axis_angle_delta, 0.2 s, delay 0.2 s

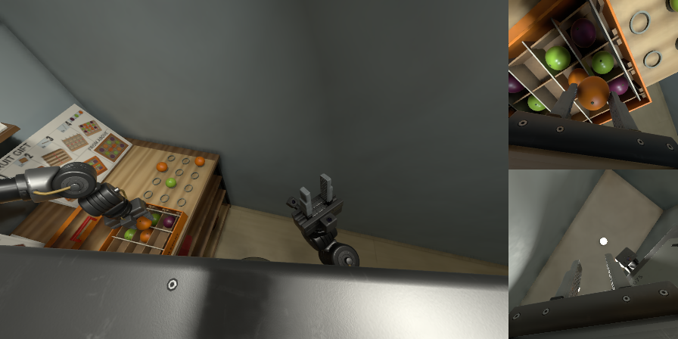R 286 -109 482, 18 30 94, -56 82 -15, 40. L 294 444 128, 0 0 -100, 58 -82 0, 52. Base. Camera 121 4 781, 56 3 -83, 5 -100 0

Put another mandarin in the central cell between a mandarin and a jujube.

right position: 0.0 0.0 0.0; rotation: 0.70 0.63 -0.34 0.1
left position: -9.3 3.0 -0.5; rotation: -0.89 0.45 -0.07 0.1; gripper: 4.3
base: 0.0 0.0 0.0
